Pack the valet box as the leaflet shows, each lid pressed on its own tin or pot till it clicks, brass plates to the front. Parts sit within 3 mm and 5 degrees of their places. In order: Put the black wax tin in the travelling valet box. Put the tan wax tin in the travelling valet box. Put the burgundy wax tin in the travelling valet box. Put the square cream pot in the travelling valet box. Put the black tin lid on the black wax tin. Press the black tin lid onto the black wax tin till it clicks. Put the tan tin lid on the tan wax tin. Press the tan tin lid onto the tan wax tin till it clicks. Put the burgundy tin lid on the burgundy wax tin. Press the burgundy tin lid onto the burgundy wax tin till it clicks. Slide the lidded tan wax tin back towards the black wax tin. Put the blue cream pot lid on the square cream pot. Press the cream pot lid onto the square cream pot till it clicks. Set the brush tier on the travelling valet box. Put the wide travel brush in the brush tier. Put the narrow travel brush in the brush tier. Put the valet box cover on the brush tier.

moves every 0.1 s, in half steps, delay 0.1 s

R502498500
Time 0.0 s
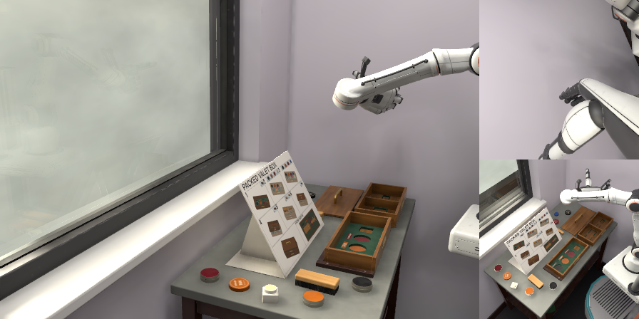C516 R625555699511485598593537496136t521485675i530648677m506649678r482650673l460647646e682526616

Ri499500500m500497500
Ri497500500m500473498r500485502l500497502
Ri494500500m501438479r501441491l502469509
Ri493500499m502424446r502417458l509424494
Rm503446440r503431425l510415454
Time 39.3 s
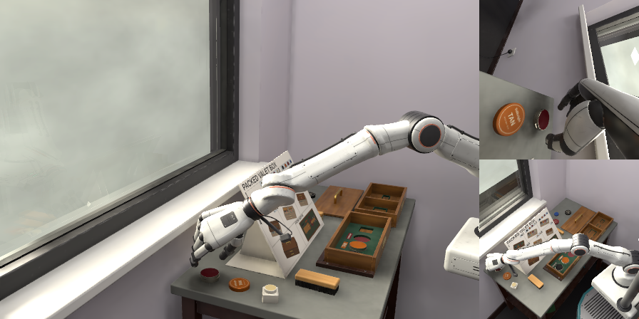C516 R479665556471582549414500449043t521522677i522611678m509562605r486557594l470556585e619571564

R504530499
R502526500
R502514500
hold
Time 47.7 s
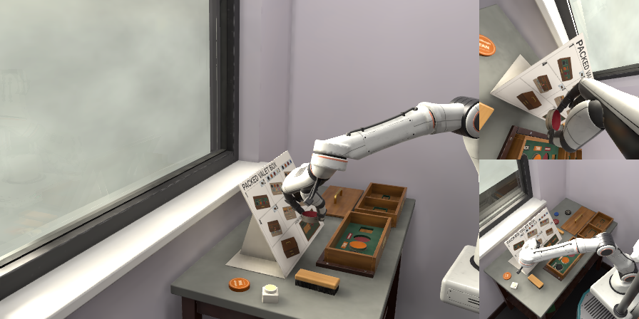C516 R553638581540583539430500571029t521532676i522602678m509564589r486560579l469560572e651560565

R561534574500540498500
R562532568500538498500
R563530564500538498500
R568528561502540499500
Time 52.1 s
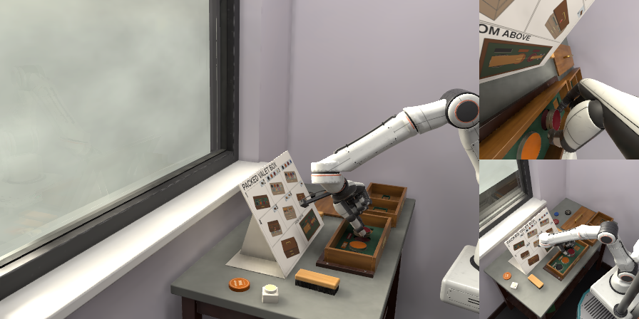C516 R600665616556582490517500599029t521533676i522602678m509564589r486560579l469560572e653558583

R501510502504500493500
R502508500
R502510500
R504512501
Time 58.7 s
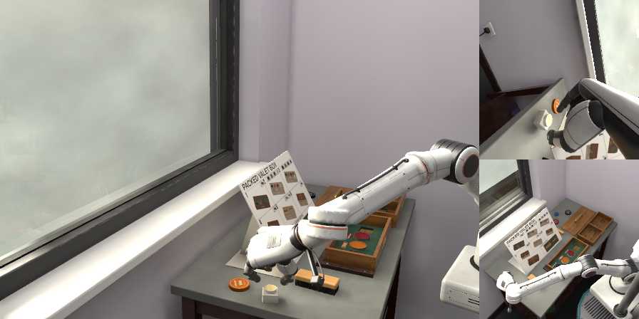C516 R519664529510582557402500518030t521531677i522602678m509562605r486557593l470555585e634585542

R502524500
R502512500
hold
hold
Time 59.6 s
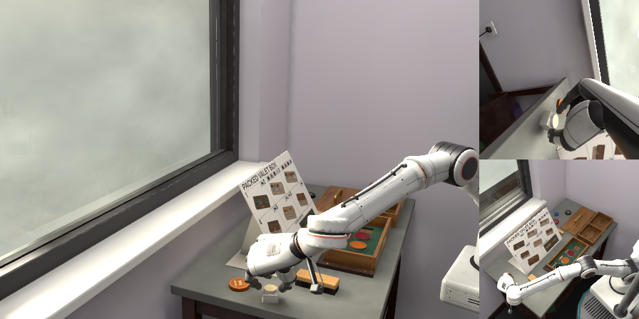C516 R519668529510582556402500518023t522535677i522597679m509562605r486557593l470555585e633586542

Rt500504500i500493500
Rt500504500i500493500
Rt499505500i500493500
Rt500502499i500496498
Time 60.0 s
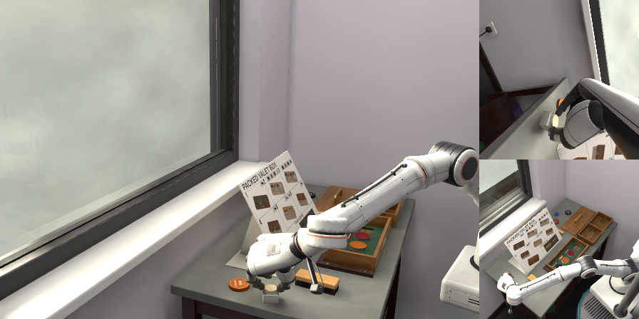C516 R519668529510582556402500518015t522539677i522590679m509562605r486557593l470555585e633586542

Rt500506498i501493497m500500498r500500498l500500498
Rt501510497i502490496m500499495r500500496l501500496
Rt501512498r500500496l501501496
Rt501511498i501491498m500500495r500500496l501501496
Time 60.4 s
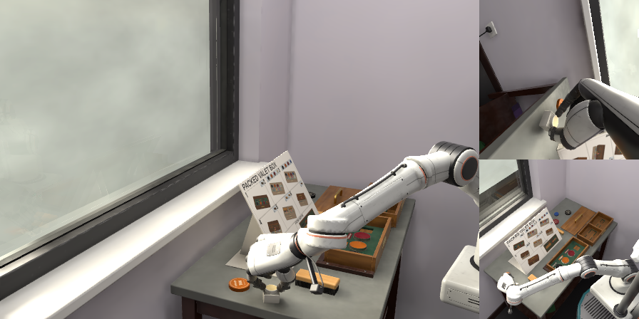C516 R519668529510582556402500518014t521539676i522587678m509562603r486557591l470556583e633586542

Rm500500495r500500496l501501496
Rr500501496
Rm500500496r500501496l500501497
Rm500500496r500501496l500501497
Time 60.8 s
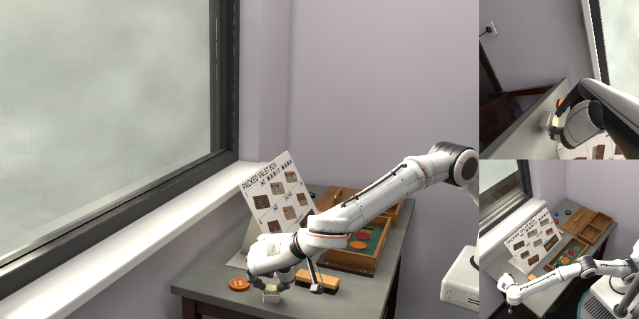C516 R519668529510582556402500518013t521540677i522587678m509561597r486557586l470557578e633586542

R504496501
R507482504m500500496r499501497l500501497
R512464511
R527448527m500501497r499502498
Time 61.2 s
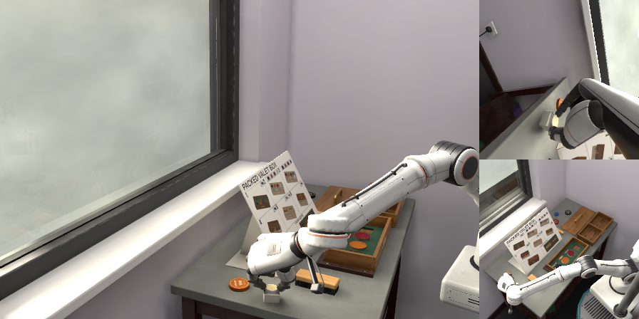C516 R520667529510582556402501518013t521540677i522587678m510562593r486558582l470558574e634585542

R547446544
R564452558500502500500m499502498r500502499l500501499
R575462567500504500500
R578472572500506498500
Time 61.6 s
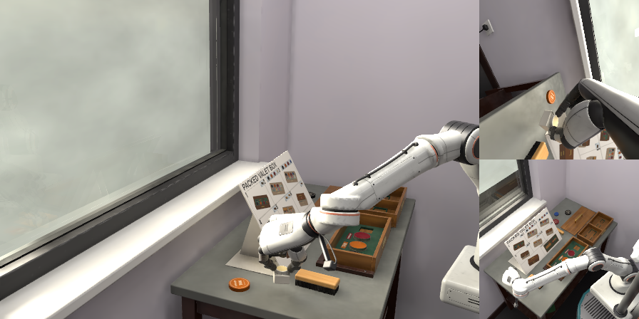C516 R529657537510582556402500518014t521540677i522587678m510563590r486560580l469559573e643571549

R579476576500506498500
R578480580500508498500
R573482581500508498500
R572486585501510496500
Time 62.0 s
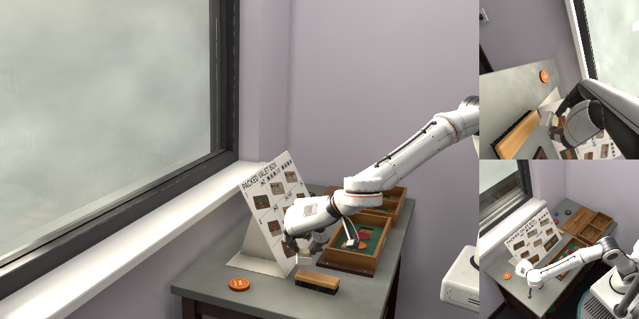C516 R545652553511582555402499521014t521540677i522587678m509564589r486561580l469560572e658558559

R570486584501510496500
R568488586500512498500
R568490588502514499500
R566494587502514499500
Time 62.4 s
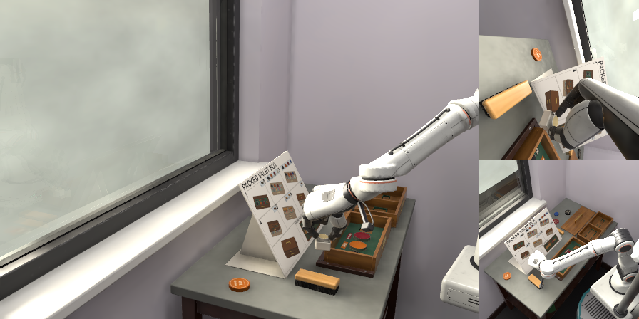C516 R561649571515583554404500527014t521540677i522587678m509564589r486561580l469560572e672550568

R567496590502512499500
R567498590500512498500
R567500590500512498500
R565504589502512499500
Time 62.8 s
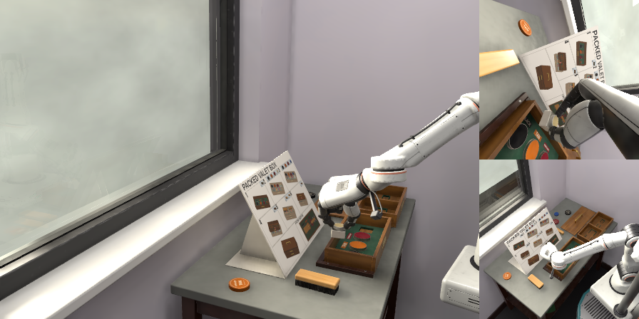C516 R576648590520583552407500536014t521540677i522587678m509564589r486561580l469560572e685546575

R565506589502512499500
R566510587502512499500
R566512587502512499500
R564516587502512499500
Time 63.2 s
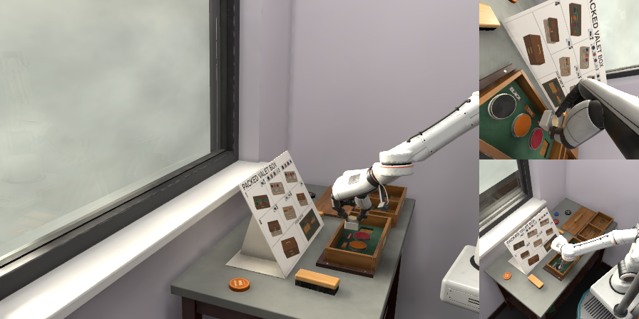C516 R591650609525583551410500544014t521540677i522587678m509564589r486561580l469560572e697545579

R562520586502510499500
R556524577502508500500
R547526562502508500500
R531528542
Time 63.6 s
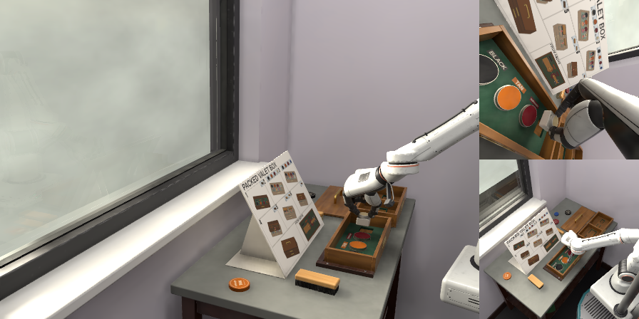C516 R604655626529583548413501550014t521540677i522587678m509564589r486561580l469560572e706546579

R516530526502504499500
R507518512
R501506502502500500500
hold
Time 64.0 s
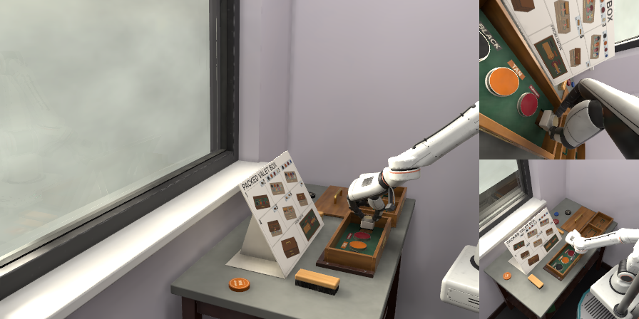C516 R609661632531582548415501553014t521540677i522587678m509564589r486561580l469560572e705546579

hold
R497504505500502500500
R494508507500504498500
R497510505
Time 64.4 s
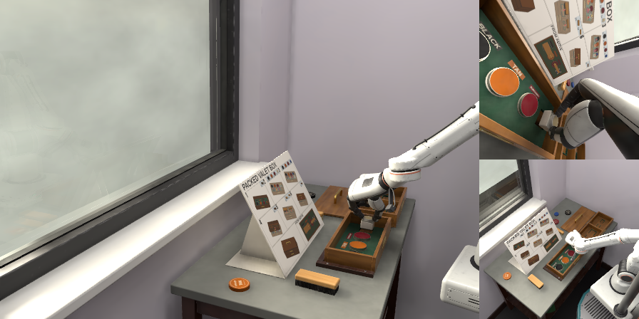C516 R609661633530582548415500553014t521540677i522587678m509564589r486561580l469560572e704546579

R500506502
hold
R500500500
hold
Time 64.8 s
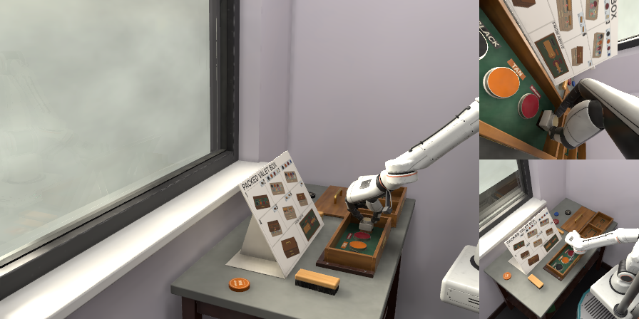C516 R608663633532582548416501554014t521540677i522587678m509564589r486561580l469560572e701545579

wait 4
R502502500
R502506500
R500508500
R500510500
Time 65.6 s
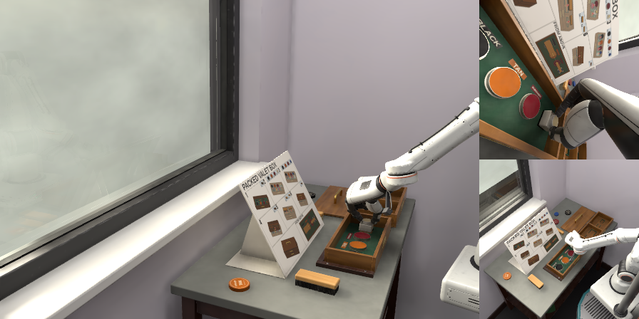C516 R608664633532582548416501554014t521540677i522587678m509564589r486561580l469560572e701545579

R502510500
hold
hold
hold
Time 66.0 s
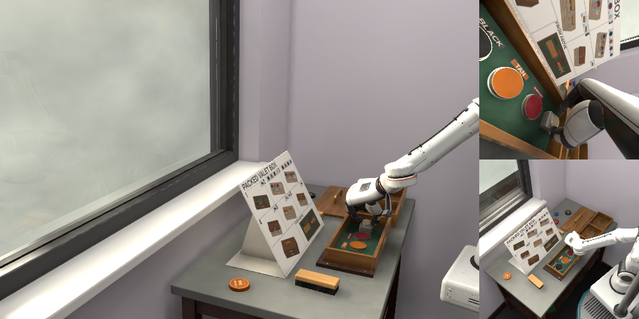C516 R608665633532582548416501554014t521540677i522587678m509564589r486561580l469560572e699545579

R503494503
R503486503
R501482502
R500480502
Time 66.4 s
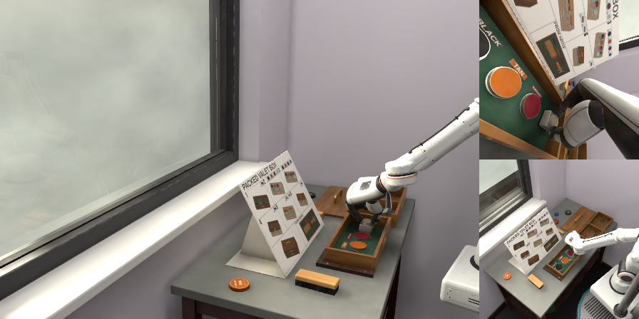C516 R608663633532582548416501554014t521540677i522587678m509564589r486561580l469560572e701545579

hold
R502494500
hold
Rt502511497r499501499
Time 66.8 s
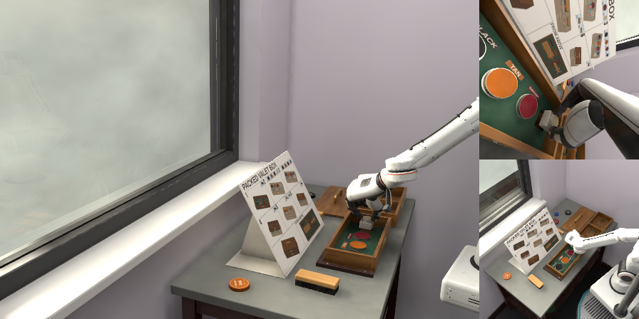C516 R608661633532582548416501554014t521540677i522587678m509564589r486561580l469560572e702545579

hold
R500502502494502499500
R499504504490502500500
R500504502492502500500
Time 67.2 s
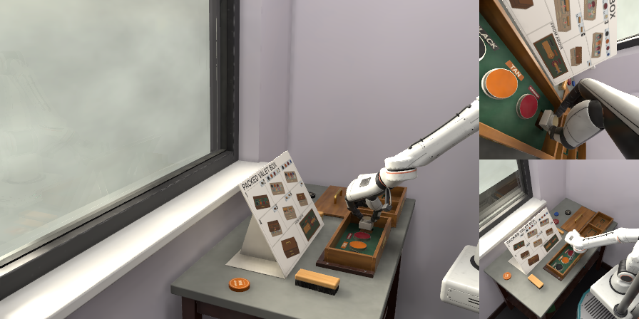C516 R608661633533583545416503555014t523540676i522588678m509564589r485561579l469560572e702545579

R502506500
R500508500
R500510500
R502510500
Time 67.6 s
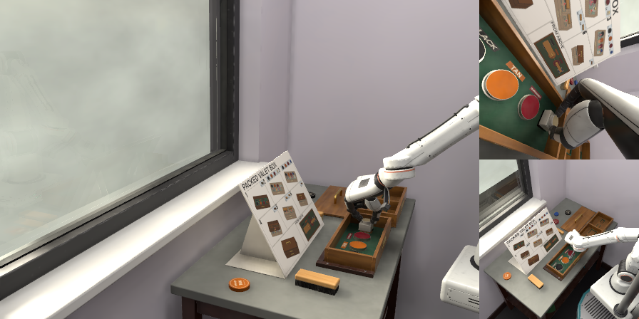C516 R608663633533584543417504555014t523540676i522588678m509564589r485561579l469560572e701545579

R502510500
Rt500510498
hold
hold
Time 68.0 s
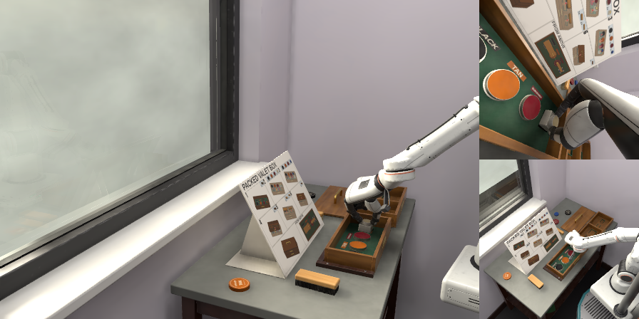C516 R608664633533584543417504555015t522539676i522587678m509564589r485561579l469560572e700545579

R502494500
R502482500
R501482502t500512497
Rt500504499i501495499
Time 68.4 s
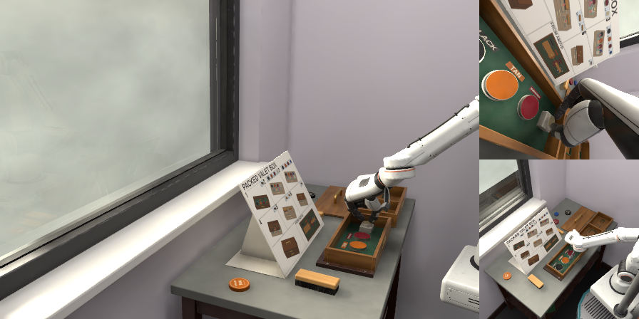C516 R608662633533584543417504555001t523549674i523579676m509564589r485561579l469560572e702545579

Rt499493502i499506502m500499504r500499503l501498503
Rt499496502i499502502m500498517r501496515l501496513
Rt499499502l501496512
Rt499503501i500496500
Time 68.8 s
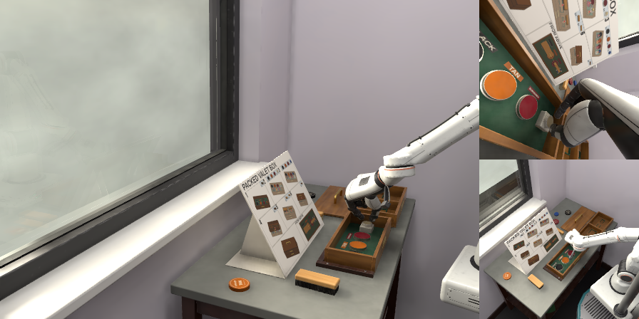C516 R608662633533584543417504555005t522546676i522582678m509561600r486557589l469556581e702545579

Rt500505500i501495500
Rt500505500
Rt500505500i500495500
Rt500504500i500496500
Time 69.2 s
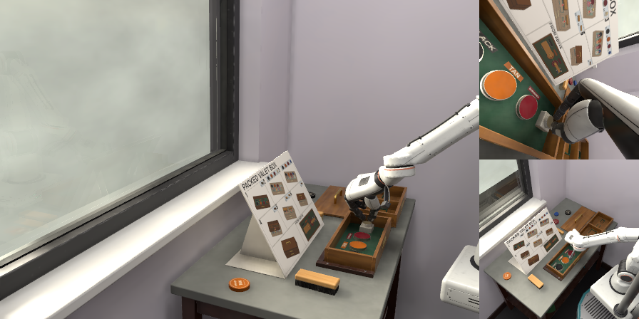C516 R608661633533584543417504555000t521551676i523577678m509562605r486557594l470555585e702545579

Rt500499500i499504500
Rt500492500i498515501
Rt500491500
Ri499508499
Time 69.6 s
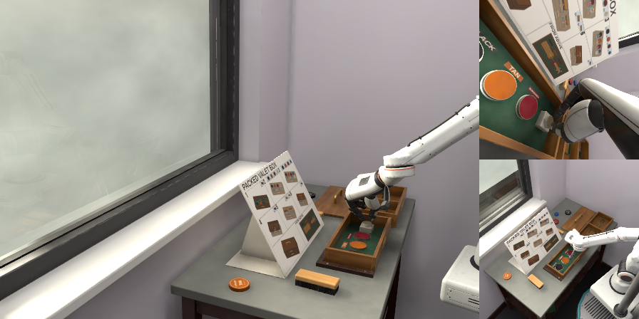C516 R608661633533584543417504555003t521549677i522584679m509562606r486557594l470555585e702545579

Ri500501499
hold
R502496500
R502478500
R501456504t500498500i500503500
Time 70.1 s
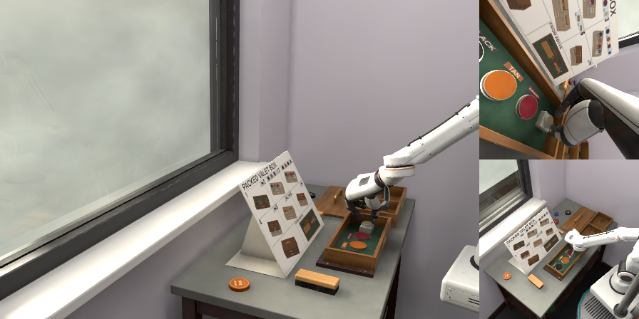C516 R608661633533584543417504555009t521545676i522587678m509562606r486557594l470555585e702545579

R494440523497506503500t500492500i499508500
R487438546493514504500t500487500i499514500
R478458577488522507500t500484500i499517500
R470484600485528511500t500484500i500517500
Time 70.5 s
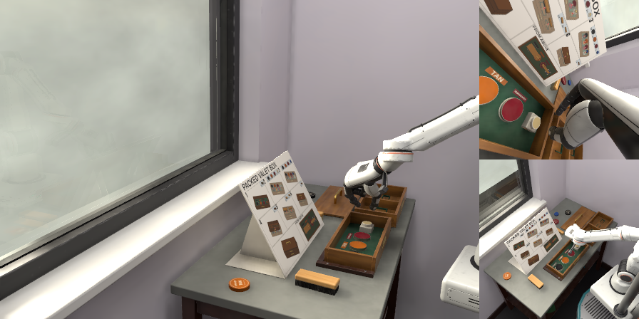C516 R606649640533587538420504560024t521535677i521598678m509562606r486557594l470555585e704546578

R466502611484530515500
R467506613488532518500i500505500
R467508613491532520500
R468510610493530523500
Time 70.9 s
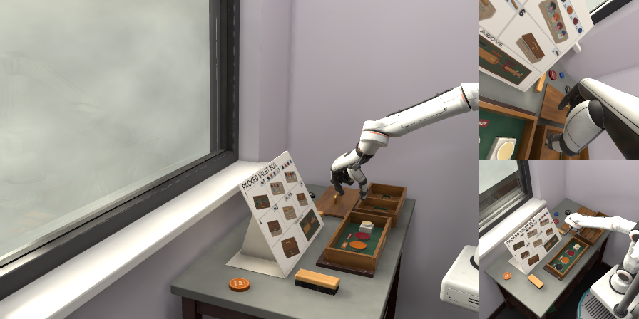C516 R599650659531593521434505575043t521522676i521612678m509562606r486557594l470555585e691546583

R470510610496530524500
R470508608499530522500
R466508609498530524500
R467508607498530524500
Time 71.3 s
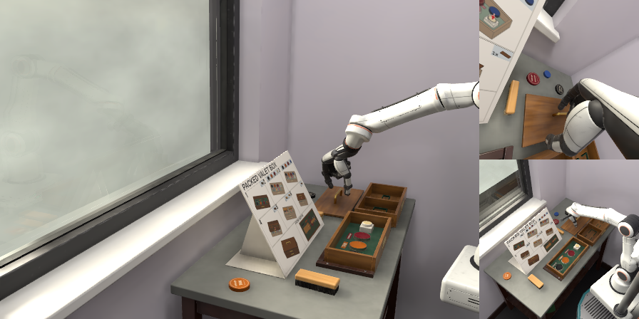C516 R592652682520598509452502588044t521521677i521612678m509562606r486557594l470555585e678549594

R465508605501530523500
R463506604501530523500
R461506604496530524500
R460506601496532524500
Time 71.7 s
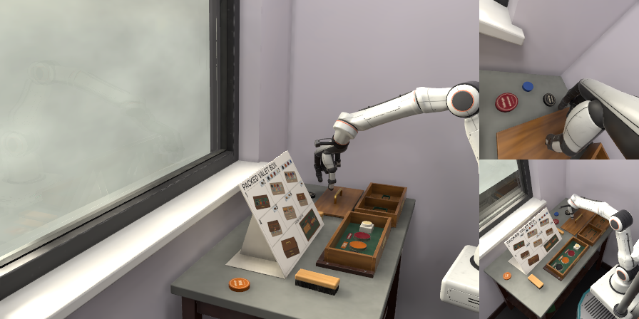C516 R583654705505600503474499596044t521521677i521612678m509562606r486557594l470555585e667556607

R462512590497528520500
R468520577498524518500
R479530553501516513500
R487532530502510509500
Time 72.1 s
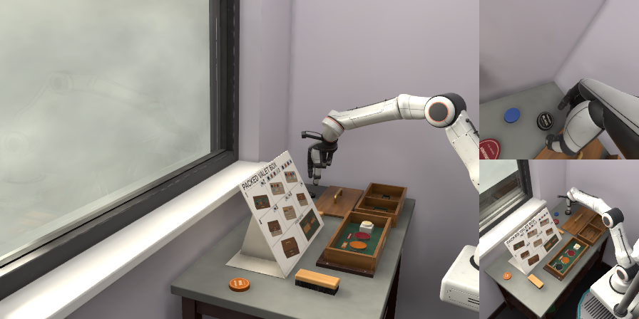C516 R575657725491600498494501600044t521521677i521612678m509562606r486557594l470555585e658567621

R493522511
hold
hold
hold
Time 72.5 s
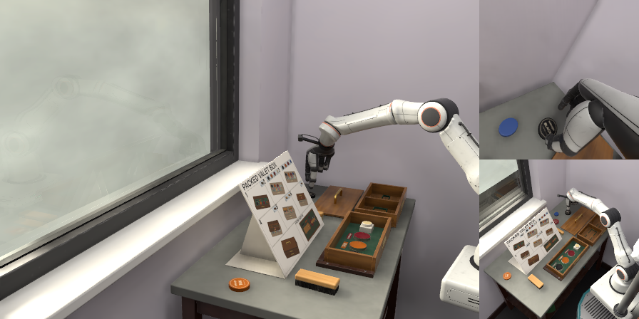C516 R573662729488599499499501600044t521521677i521612678m509562606r486557594l470555585e656570624

hold
hold
R500498498
R499498496
hold
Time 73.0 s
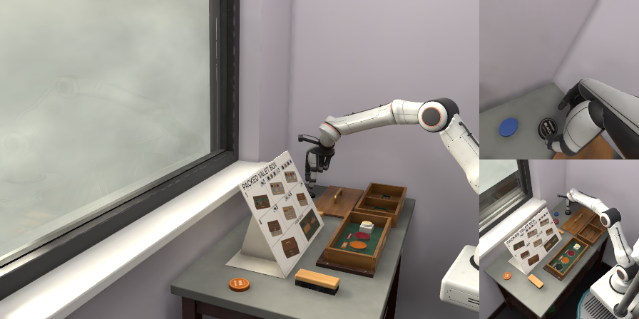C516 R573662729488599500499500600044t521521677i521612678m509562606r486557594l470555585e656570624

hold
R502498500
hold
R502508499
R501528494
